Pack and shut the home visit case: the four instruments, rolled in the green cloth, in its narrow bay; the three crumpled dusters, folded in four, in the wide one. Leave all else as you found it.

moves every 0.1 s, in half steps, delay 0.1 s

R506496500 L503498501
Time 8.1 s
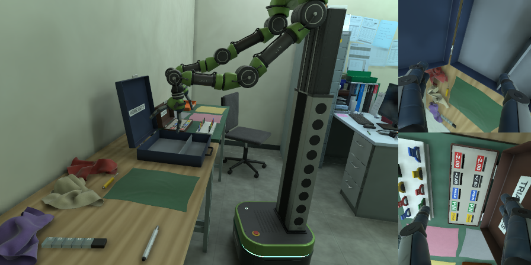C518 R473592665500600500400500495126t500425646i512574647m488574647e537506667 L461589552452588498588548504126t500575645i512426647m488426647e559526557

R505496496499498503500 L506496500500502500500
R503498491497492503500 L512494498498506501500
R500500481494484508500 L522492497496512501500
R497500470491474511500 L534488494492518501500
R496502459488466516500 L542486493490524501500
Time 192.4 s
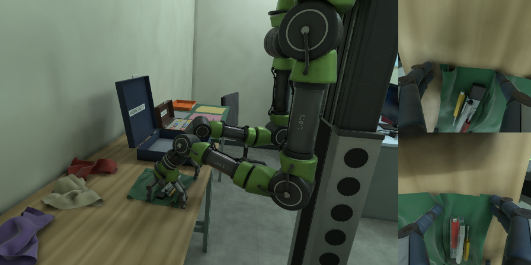C518 R488630498501600500599499483088t500449645i512554646m488554647e590582509 L476630446500600500401500517117t500568645i512434647m488434646e566582397

R502494499t500505500m500495500 L502494499m500512500
R502486499t500505500i500495501m500495500 L502486499t500487500i500512500m500513500
R502478499t500504500i500494500m500495500 L502478499t500487500i500512500m500513500
R502470499t500504500i500495500m500496500 L502468499t500488500i500512500m500511500
R504464499t500504500i500495500m500496500 L502464499500498500500t500491500i500507500m500507500
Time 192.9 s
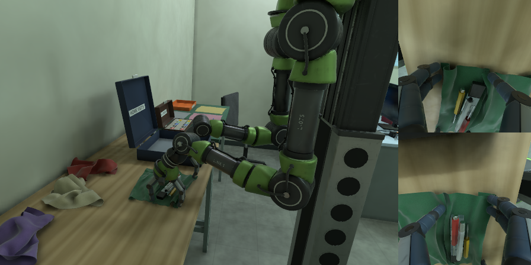C518 R488628498500600500598500483075t500455645i512548647m488548646e590582509 L476628446500600500401500517082t500550645i512450647m488452646e566582397

R504462499499506503500t500505500i500495500m500495500 L502462499500494500500t500478498i500517499m500517499
R506462498499510503500t500499500i500497500m500497500 L504462499502488499500t500496500i500503500m500503500
R504474499498510501500 L504474499t500503500m500499500
hold
L502494499i500497500
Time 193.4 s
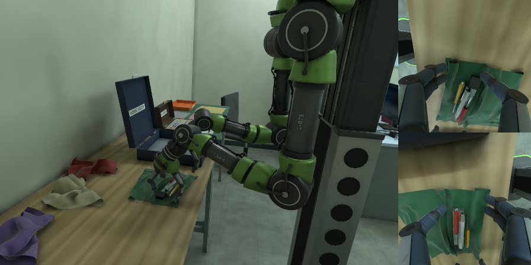C518 R489621498499600499598501478069t500457645i512543647m488543646e591582510 L476622446500600501401500512064t500540645i512459647m488460646e565582397

hold
hold
hold
R504498499t500507500i500493500m500493500 L504500499t500493500i500507500m500507500
R506500498500502500500t500512500i500488500m500488500 L506500500500502500500t500488500i500512500m500512500
R510500497t500512500i500488500m500488500 L511500501500506500500t500488500i500512500m500512500
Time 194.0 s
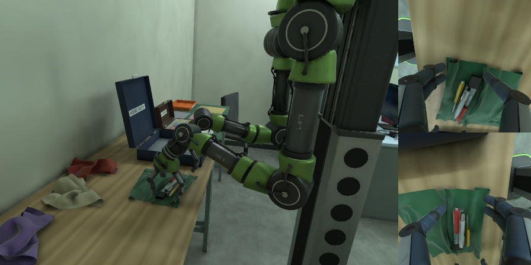C518 R489621498500600499598500478065t500459645i512541647m488541646e590582509 L477621446500600501401500511064t500542645i512460647m488460646e565582397

R513500496500504500500t500512500i500488500m500488500 L515500501500508500500t500488500i500512500m500512500
R517500495500506500500t500510500i500489500m500489500 L520500502500510500500t500488500i500512500m500512500
R519500494500506500500t500504499i500497499m500497499 L521502502498512501500t500488500i500512500m500512500
R521502493502508499500t500502500i500497500m500498500 L523502501498514501500t500498500i500501500m500501500
R523502493t500502500i500498500m500499500 L523502501498514501500t500492497i500507498m500506498
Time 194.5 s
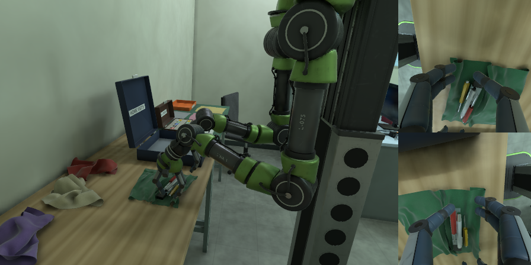C518 R492621497500600499597500474036t500473645i512527646m488527646e592581510 L480622446500600500402500518027t500523645i512478647m488478646e568582395

R523504493502508499500t500505499i500496499m500496500 L523502501500514500500t500497500i500503500m500503500
R520504491t500501500i500499500m500500501 L521504502500512500500t500492498i500507499m500506499
R518506492500506500500t500503499i500497499m500497499 L521506502500510500500t500484494i500513496m500513496
R517508493500506500500t500500501i500499501m500498501 L521508502500508500500t500500501i500501501m500501501
R513512496t500502500i500498500m500498500 L517510501500506500500t500497499i500504499m500504499
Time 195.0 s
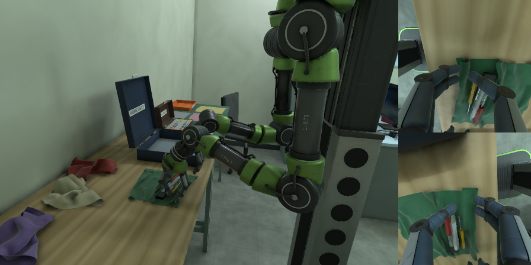C518 R496622496500600500596500470031t500476645i512524646m488525646e595581511 L484622446500600500403500526008t500512642i512487644m488486644e570582394

R511514496500504500500t500503500i500498500m500497500 L515514500500506500500t500491497i500508498m500508498
R508516498t500499500i500499500m500499500 L510516499t500505502i500497501m500497501
R506518498i500501500 L508518499
R502518499i500501500 L504518499m500493503
R502518499 L502518499
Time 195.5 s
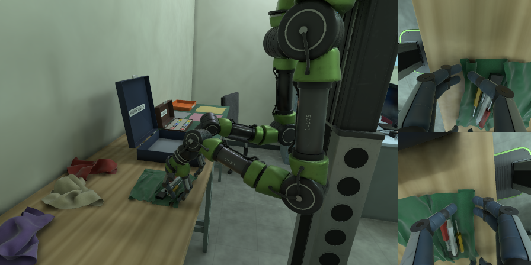C518 R497626495500600500595500468029t500477645i512523646m488523647e596581512 L486626446500600500404501529014t500516644i512485646m488484646e572581392

R502516499 L502516499
R502514499 L502514499
R502510499 L502510499
R502506499 L502506499
hold
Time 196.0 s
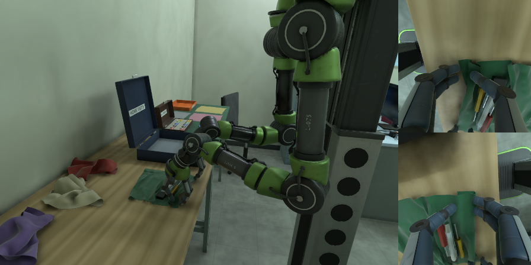C518 R497629495500600500595500468030t500476645i512523646m488523647e597581512 L486629446500600500404500529018t500519645i512483646m488483647e573581392

L502502499
hold
hold
Lt500500501
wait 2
R500500500
R500502500 L502502499
R500504500 L502504499
R502506499 L502506499
